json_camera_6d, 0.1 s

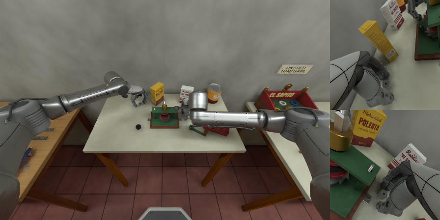R 117 28 750, 0 69 72, -3 -72 69, 36, tips 14 24 134, 26 75 136, 6 76 136, -11 43 71. L -158 -42 817, 0 69 72, -77 45 -44, 41, tips 14 -21 134, 26 -78 136, 7 -79 135, -11 -43 71. Base. Head 0 46. Camera 1341, 0 -69 -72
{"right": {"position": [0.117, 0.028, 0.750], "rotation": [-0.999, 0.026, -0.021, -0.033, -0.720, 0.693], "gripper": 0.036, "thumb": [0.014, 0.024, 0.134], "index": [0.026, 0.075, 0.136], "middle": [0.006, 0.076, 0.136], "ring": [-0.011, 0.043, 0.071]}, "left": {"position": [-0.158, -0.042, 0.817], "rotation": [0.633, 0.559, -0.536, -0.775, 0.453, -0.441], "gripper": 0.041, "thumb": [0.014, -0.021, 0.134], "index": [0.026, -0.078, 0.136], "middle": [0.007, -0.079, 0.135], "ring": [-0.011, -0.043, 0.071]}, "base": [0.000, 0.000, 0.000], "head": [-0.001, 0.801]}

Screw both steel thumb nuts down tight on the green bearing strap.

{"right": {"position": [0.117, 0.027, 0.749], "rotation": [-0.999, 0.026, -0.021, -0.034, -0.721, 0.693], "gripper": 0.028, "thumb": [0.015, 0.028, 0.134], "index": [0.026, 0.069, 0.136], "middle": [0.006, 0.071, 0.136], "ring": [-0.011, 0.044, 0.070]}, "left": {"position": [-0.158, -0.043, 0.817], "rotation": [0.631, 0.561, -0.536, -0.775, 0.453, -0.440], "gripper": 0.033, "thumb": [0.015, -0.024, 0.134], "index": [0.026, -0.072, 0.136], "middle": [0.007, -0.074, 0.135], "ring": [-0.011, -0.043, 0.071]}, "base": [0.000, 0.000, 0.000], "head": [0.000, 0.801]}
